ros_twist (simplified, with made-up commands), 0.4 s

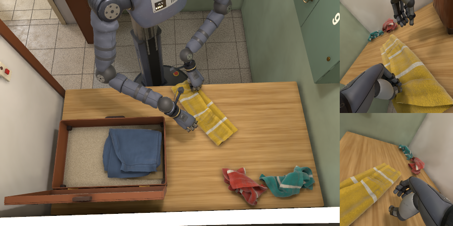R 482 -108 103, -8 19 -98, 93 38 0, 34, tips 15 22 124, 21 71 125, 4 71 125, -12 72 122, -28 74 109. L 315 40 26, 0 -5 -100, -100 -4 0, 0, tips 16 -39 125, 21 -52 126, 4 -49 126, -12 -47 122, -28 -49 109. Base. Camera 813 -416 1402, -30 18 -94, 55 83 -2

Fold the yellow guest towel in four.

right_twist: {linear: {x: 0.000, y: 0.000, z: 0.000}, angular: {x: 0.00, y: 0.00, z: 0.00}}
right_gripper: {position: 0.034}
right_thumb: {thumb_x: 0.000, thumb_y: 0.000, thumb_z: 0.000}
right_index: {index_x: 0.000, index_y: 0.000, index_z: 0.000}
right_middle: {middle_x: 0.000, middle_y: 0.000, middle_z: 0.000}
right_ring: {ring_x: 0.000, ring_y: 0.000, ring_z: 0.000}
right_little: {little_x: 0.000, little_y: 0.000, little_z: 0.000}
left_twist: {linear: {x: -0.013, y: 0.000, z: 0.001}, angular: {x: 0.00, y: 0.00, z: 0.00}}
left_gripper: {position: 0.014}
left_thumb: {thumb_x: -0.018, thumb_y: 0.141, thumb_z: 0.067}
left_index: {index_x: 0.007, index_y: -0.111, index_z: 0.038}
left_middle: {middle_x: -0.004, middle_y: -0.081, middle_z: 0.019}
left_ring: {ring_x: -0.002, ring_y: -0.054, ring_z: 0.003}
left_little: {little_x: -0.001, little_y: -0.058, little_z: 0.001}
cmd_vel: {linear: {x: 0.000, y: 0.000}, angular: {z: 0.000}}
